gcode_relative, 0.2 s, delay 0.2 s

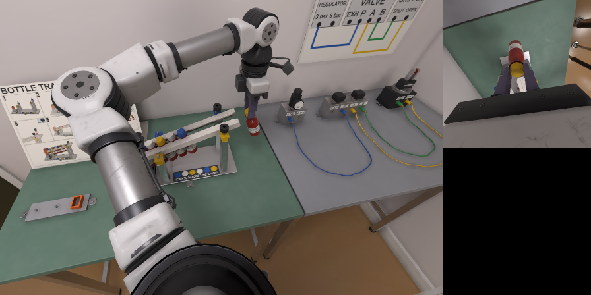R 698 -201 249, -1 -1 -100, -100 0 1, 26. Base. Camera 247 -17 626, 64 -14 -75, -21 -98 0

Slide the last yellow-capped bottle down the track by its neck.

G91 G1 X1.4 Y0.6 Z0.2 A0.0 B0.0 C0.0 S16.6
